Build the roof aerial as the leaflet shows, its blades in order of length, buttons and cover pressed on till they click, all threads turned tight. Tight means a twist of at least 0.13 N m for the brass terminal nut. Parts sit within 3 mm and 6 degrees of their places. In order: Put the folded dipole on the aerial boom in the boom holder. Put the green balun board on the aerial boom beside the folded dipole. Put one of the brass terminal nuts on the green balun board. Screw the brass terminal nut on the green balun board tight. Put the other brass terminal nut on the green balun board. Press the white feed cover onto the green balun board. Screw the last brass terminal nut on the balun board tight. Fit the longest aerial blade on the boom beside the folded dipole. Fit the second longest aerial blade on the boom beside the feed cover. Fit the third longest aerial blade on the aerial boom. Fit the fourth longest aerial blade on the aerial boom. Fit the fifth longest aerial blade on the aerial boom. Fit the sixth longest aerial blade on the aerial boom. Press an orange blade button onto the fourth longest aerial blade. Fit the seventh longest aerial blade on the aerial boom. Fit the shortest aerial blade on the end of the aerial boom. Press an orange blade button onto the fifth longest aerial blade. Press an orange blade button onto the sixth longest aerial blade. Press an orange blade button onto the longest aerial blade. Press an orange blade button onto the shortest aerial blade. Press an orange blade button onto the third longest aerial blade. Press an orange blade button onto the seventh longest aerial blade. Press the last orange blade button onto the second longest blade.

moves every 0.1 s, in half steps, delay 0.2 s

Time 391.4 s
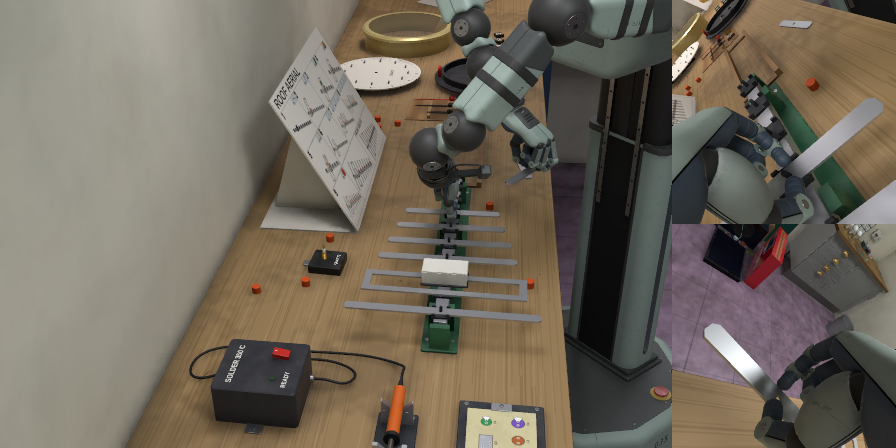C531 R578678584501600501574500432006t515526591i515550592m506538553r492536547e538581645 L543700586514599495484497401006t514475591i515450592m505462553r491464547e580604570

Lt500499499i500502499
Lt500501500i500499500
hold
Lt500501500i500498500
Lt500502500
Lt500504500i500497500
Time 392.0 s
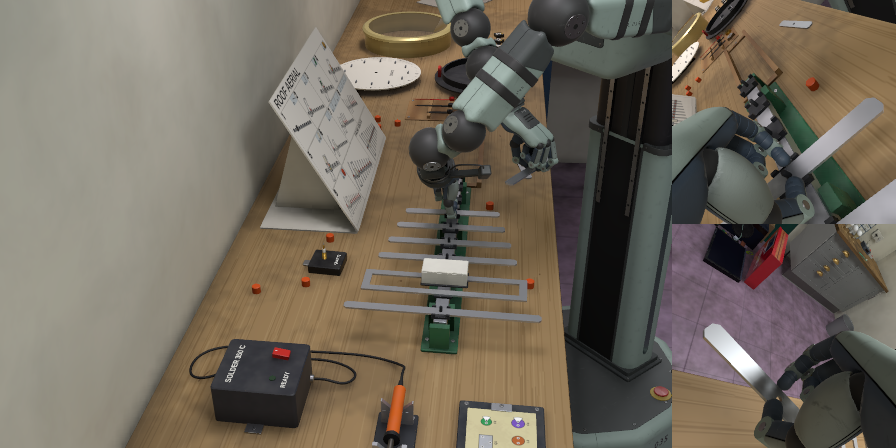C531 R578678584501600501574500432006t515526591i515550592m506538553r492536547e538581645 L543700586514599495484497401007t514476591i515449592m505462553r491464547e580604569

Lt500505500i499493500m500501503r500501502
Li499494500m500500505r500502505
Lt500501500m500500505r500502506
Lt500499500m500500505
Lm500501504r500500504
Lt500499500m500501504
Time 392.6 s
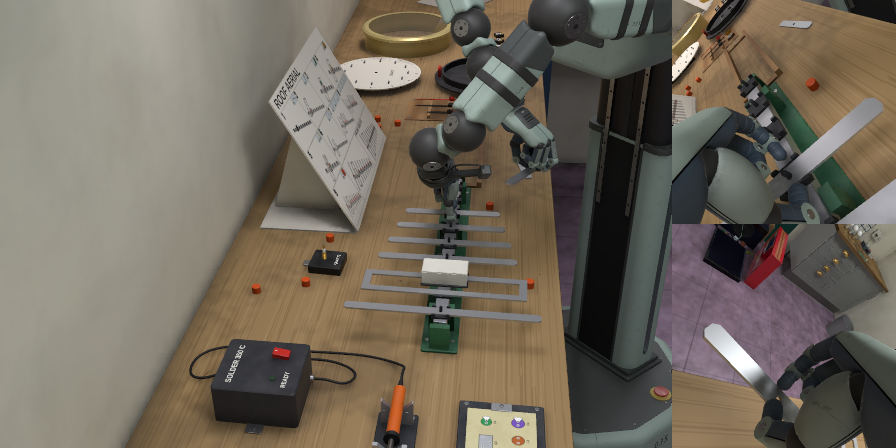C531 R578678584501600501574500432006t515526591i515550592m506538553r492536547e538581645 L543700586514599495484497401016t514481591i514443592m505462557r492466551e580604569

L504498501
hold
hold
hold
R488504508500512500500 L502482501
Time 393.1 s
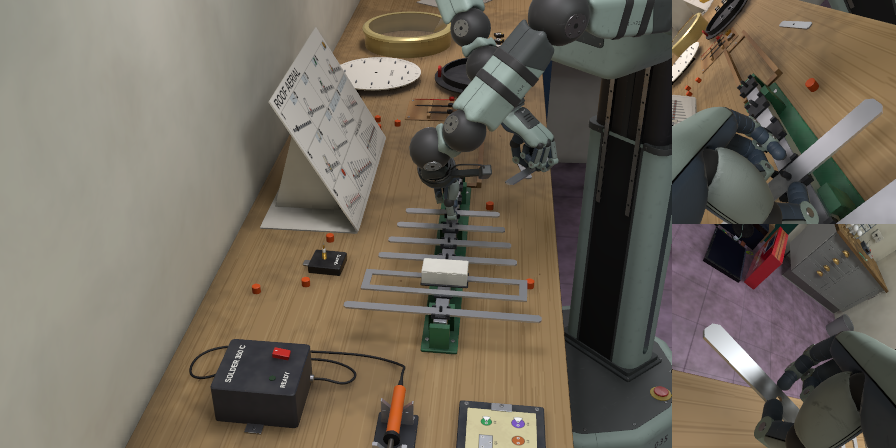C531 R578678584501600501574500432006t515526591i515550592m506538553r492536547e538581645 L543700586514599495484497401014t514480591i514442592m505464562r492466555e580604569

R473510515500526500500 L501462503
R461514521500536500500 L501442503
R454518525501542498500 L500430500500496500500
R449520527501546498500 L498418484500480504500
R449520525500546500500 L495418464500462511500
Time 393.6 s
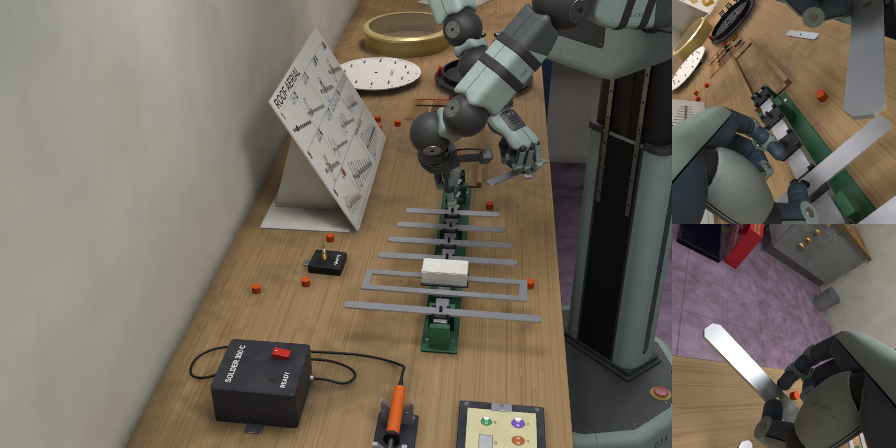C531 R573681586501600501561500421006t515526591i515550592m506538553r492536547e535581649 L543693586514599495484497401014t514480591i514442592m505464562r492466555e581598570

R449522525502546501500 L493446437501452513500
R450522523501548498500 L490480421501450513500
R450522523501548498500 L489508429501456513500
R447524524502546501500 L491524447500466511500
R454524525502544501500 L495528468500478506500
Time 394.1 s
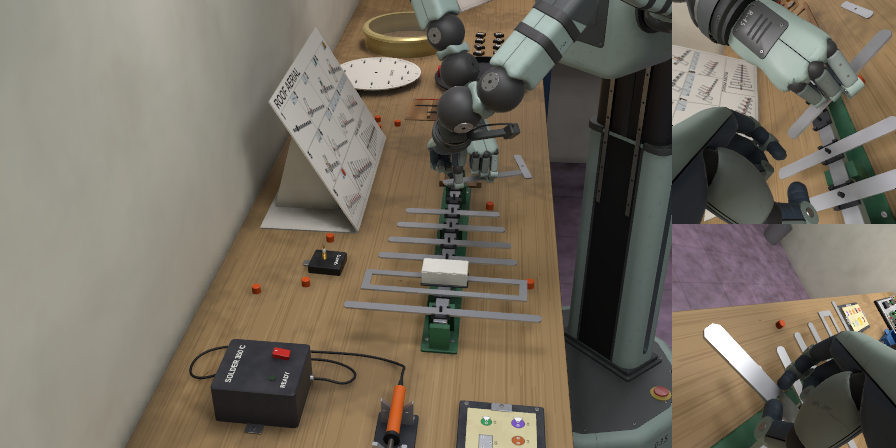C531 R557687594503600501517500401006t515526591i515550592m506538553r492536547e528584656 L540677572504600500522499403014t514479591i514442592m505464562r492466555e592584561

R461524521500538500500 L499522487
R474522516500526500500 L501512498
R486518509500514500500e490522505
R494510504500506500500 L501498503500500500500
hold
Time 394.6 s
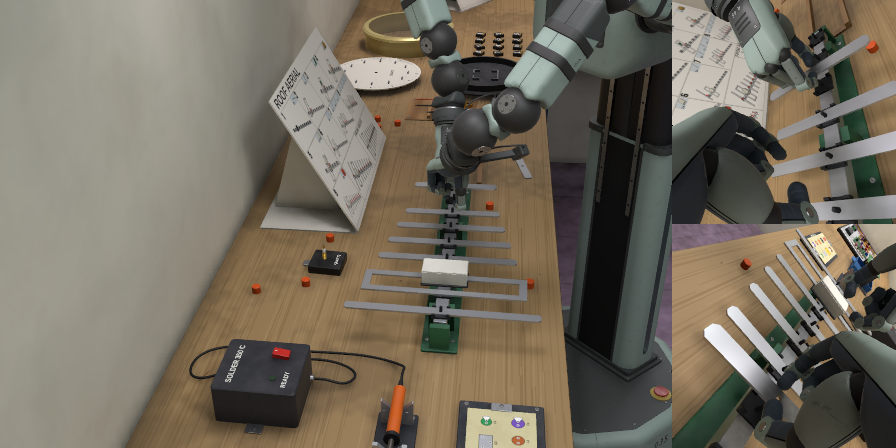C531 R546694599504600501484502401006t515526591i515550592m506538553r492536547e525588659 L539683565500600500535500406014t514479591i514442592m505464562r492466555e594588555

hold
hold
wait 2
R504500500
hold
R503498499
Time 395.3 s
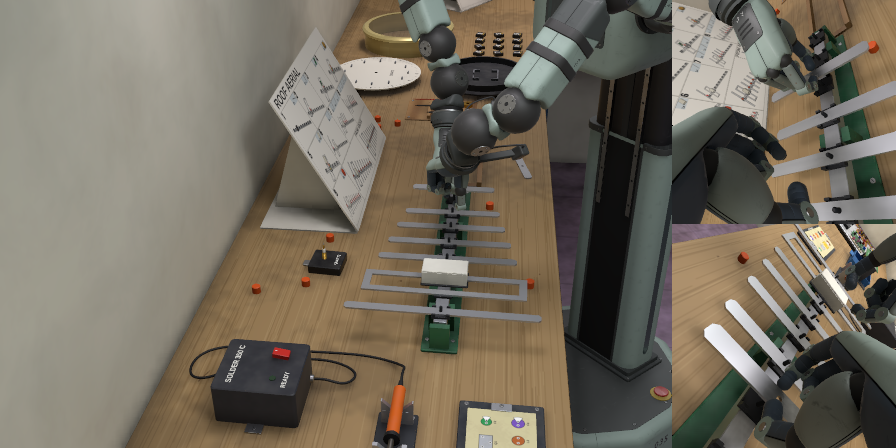C531 R546695599504600501482502402006t515526591i515550592m506538553r492536547e524590659 L539683566501600500535500406014t514479591i514442592m505464562r492466555e594588555

hold
Rt500505498i501494497
hold
R501502503
R503506503
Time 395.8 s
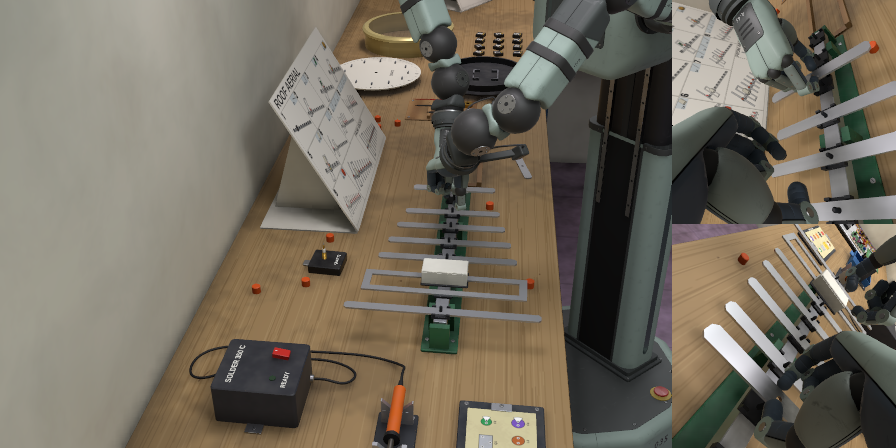C531 R546695598504600501482502402006t515526591i515550592m506538553r492536547e525590659 L539683566501600500535500406014t514479591i514442592m505464562r492466555e594588555

R503508503499500497500
R501508503
R500508504
R501508503
R502510501
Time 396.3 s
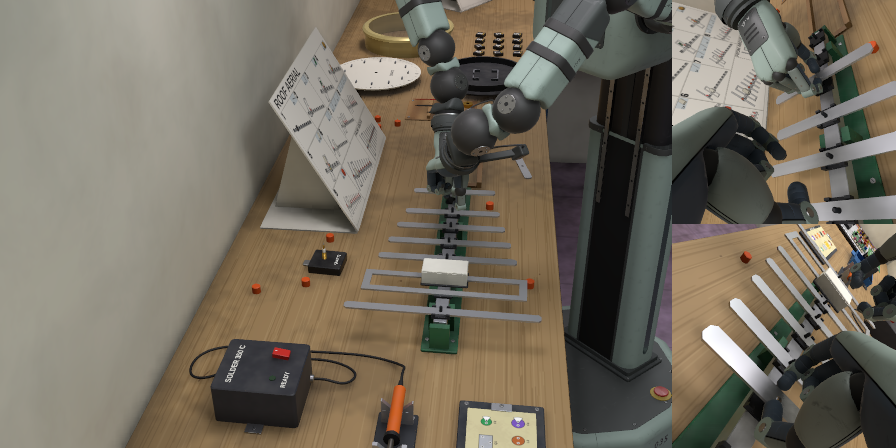C531 R546697599505600501482502402006t514526591i515550592m506538553r492536547e524591659 L539683566501600500535500406014t514479591i514442592m505464562r492466555e594588555

R502510501
R501508503
R501508503
R501508503
R502508501
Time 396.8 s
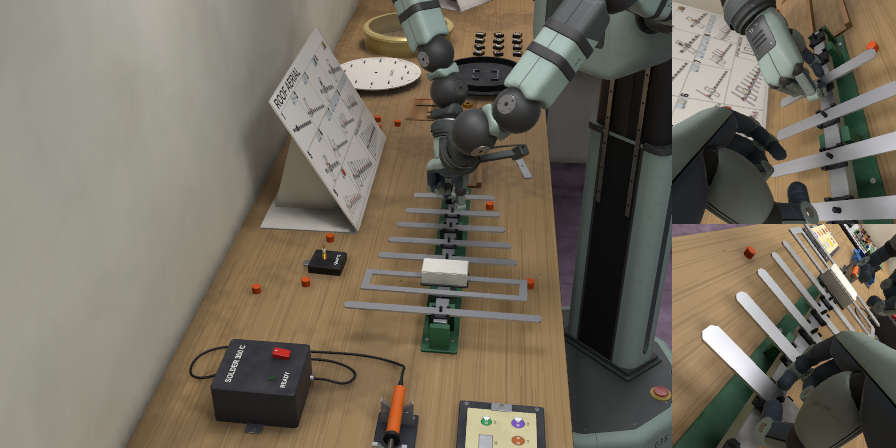C531 R546700599505600501482502402006t514526591i515550592m506538553r492536547e524594658 L539683566501600500535500406014t514479591i514442592m505464562r492466555e594588555

hold
R502498501
hold
hold
R503500503
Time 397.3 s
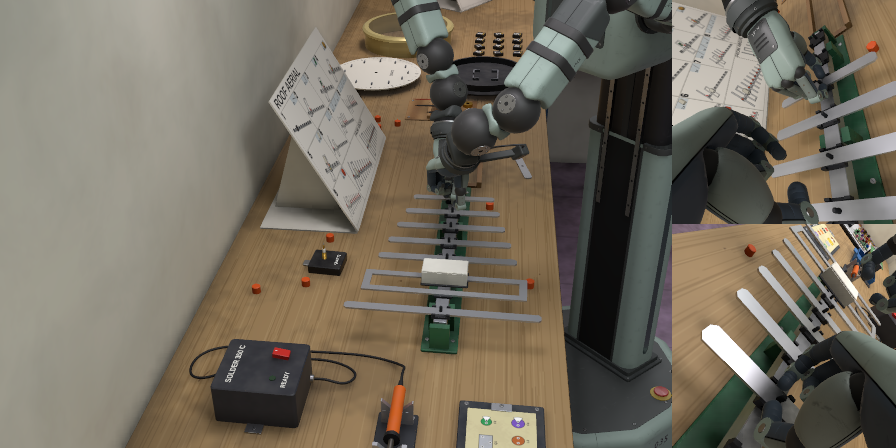C531 R546700599505600501482502402006t514525591i515549591m506538553r492536547e523595658 L539683566501600500535500406014t514479591i514442592m505464562r492466555e594588555

hold
hold
R503498503t500505498i501497499
R503496503t500502499i500499500
Rt500499500i500500499
Ri500501500
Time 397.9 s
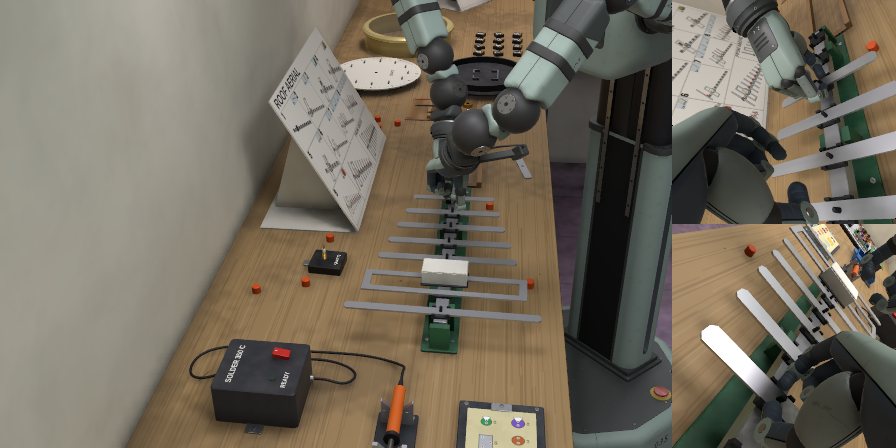C531 R546700599505600501482502402006t514525591i515549591m506538553r492536547e523594658 L539683565501600500535500406014t514479591i514442592m505464562r492466555e594588555

Rt500498500
Rt500498500i500502500
Rt500497500i499505500m500499503r500499502
Rt500496500i499507500m500499506r500499504
Rt500498499m500498506r500499504
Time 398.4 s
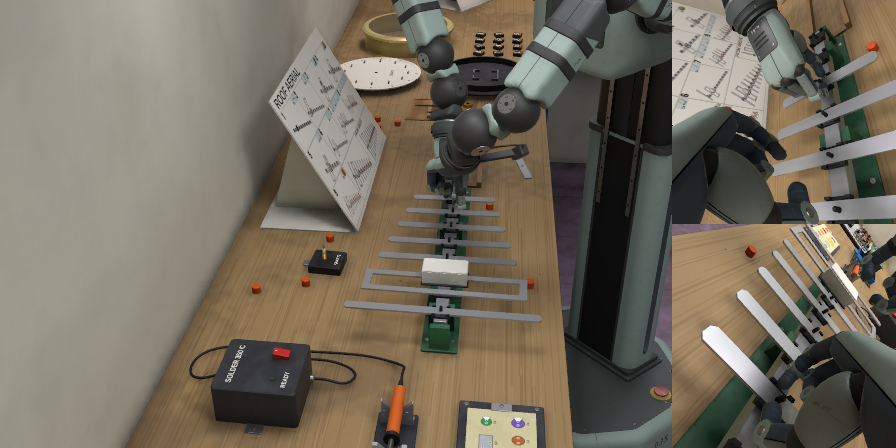C531 R546700599506600501482502402008t514524591i516551591m506538553r492536547e523594658 L539683566501600500535500406014t514479591i514442592m505464562r492466555e594588555

Rm500500505r500499505
Rm500500504r500499504
Rr500499503 Lt500502503i499497504
Rr500499502 Lt500510510i498487511
Lt500522513i499476512
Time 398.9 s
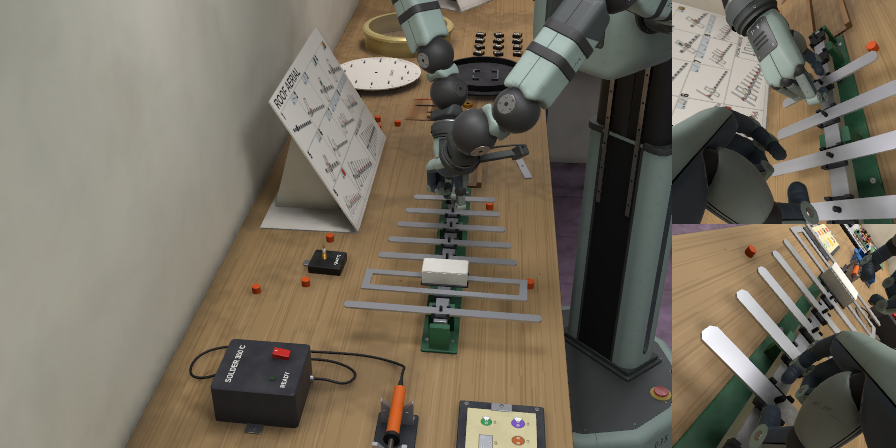C531 R546700599505600501482502402014t514521590i514557591m506537561r492535553e523594658 L539683566501600500535500406014t514479591i514442592m505464562r492466555e594588555

Lt501526509i500476507
Lt499521503i501483501
hold
hold
hold
